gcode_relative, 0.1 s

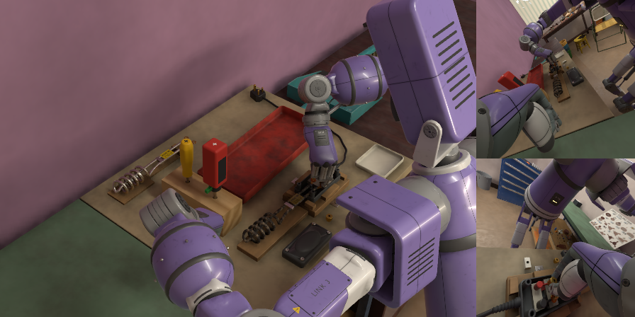R 406 -51 903, 0 1 -100, -86 51 1, 2, tips 14 34 124, 16 59 125, 6 44 66, -10 41 58. L 330 359 981, 0 0 -100, -36 93 0, 0, tips 21 -44 80, 17 -46 124, 6 -44 75, -10 -40 66. Base. Camera -335 856 1926, 58 -50 -64, -64 -77 2

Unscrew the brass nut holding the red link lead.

T1 G91 G1 X-0.6 Y-0.8 Z0.3 A-0.2 B-0.1 C11.6 S0.0
